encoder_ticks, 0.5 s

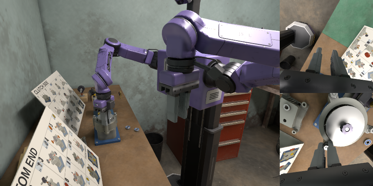R joints 112 26 61 99 -48 -82 -33, 487 -74 123, 0 0 -100, -85 -52 0, 11. L joints 153 68 49 112 -21 -125 -4, 420 329 318, 0 0 -100, 100 7 0, 26. Torso joints 785. Base. Camera 718 639 534, -48 -81 -34, -86 51 -1
3325,2342,2746,3173,1499,1112,1670,11,3788,2827,2601,3320,1810,629,1998,26,785,0,0,2048

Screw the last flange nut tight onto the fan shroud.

3446,2263,2600,3173,1594,1245,2345,0,3788,2826,2601,3319,1811,628,1997,26,784,0,0,2048
